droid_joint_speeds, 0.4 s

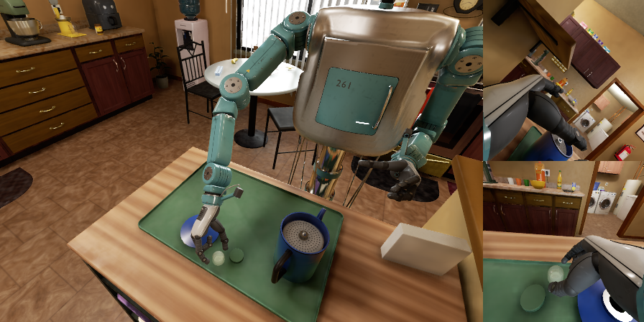R joints 58 27 -97 44 -142 7 -80, 622 -228 39, 22 53 -82, 92 -39 -1, 31, tips 15 15 125, 15 78 125, 6 43 75. L joints -24 10 -15 125 30 0 61, 384 102 286, 57 -82 8, -81 -57 -12, 96, tips 15 12 123, 21 -106 124, 4 -106 125. Torso joints 528. Camera 900 -31 656, -70 -32 -63, -44 90 3

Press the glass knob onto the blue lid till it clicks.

[0.00, -0.10, -0.08, -0.16, 0.08, -0.07, -0.02, 0.68, 0.000, 0.000, 0.000, 0.000, 0.000, 0.000, 0.000, 0.000, 0.000, 0.00, 0.00, 0.00, 0.00, 0.00, 0.00, 0.00, 0.00, 0.000, 0.000, 0.000, 0.000, 0.000, 0.000, 0.000, 0.000, 0.000, 0.001]
